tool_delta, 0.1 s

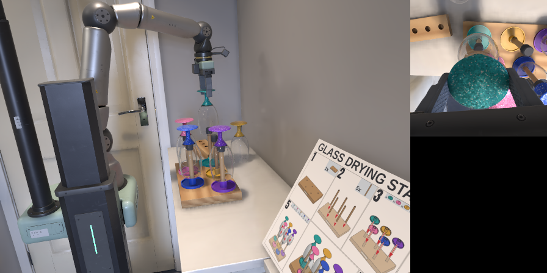R -8 161 1153, 0 100 0, 28 0 -96, 71. Base. Camera 489, -2 28 96, 100 8 0

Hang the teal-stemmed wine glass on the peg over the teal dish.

R500500537500500500492
